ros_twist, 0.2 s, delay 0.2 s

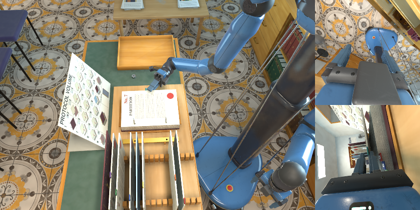R 398 -424 83, 89 44 -8, -5 -9 -99, 15. L 269 281 167, 0 0 -100, 0 -100 0, 94. Base. Camera 743 282 1105, -27 -49 -83, -88 48 1

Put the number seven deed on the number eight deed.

right_twist: {linear: {x: -0.034, y: -0.071, z: 0.002}, angular: {x: 0.00, y: 0.00, z: 0.00}}
right_gripper: {position: 0.015}
left_twist: {linear: {x: 0.000, y: 0.000, z: 0.000}, angular: {x: 0.00, y: 0.00, z: 0.00}}
left_gripper: {position: 0.094}
cmd_vel: {linear: {x: 0.000, y: 0.000}, angular: {z: 0.00}}
